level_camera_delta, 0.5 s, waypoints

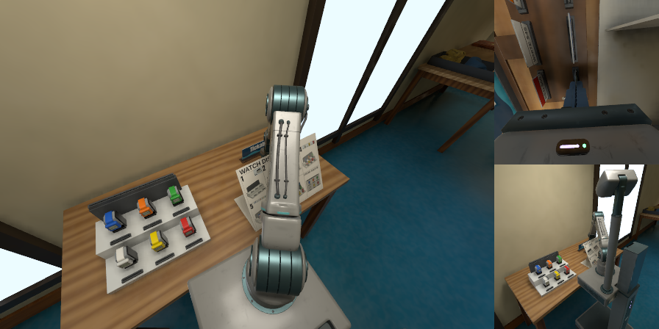R 116 752 647, 0 100 1, 54 1 -84, 1. Base. Camera 787, 0 74 67, 100 0 0

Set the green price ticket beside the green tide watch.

R495472497500500500499 B500500500
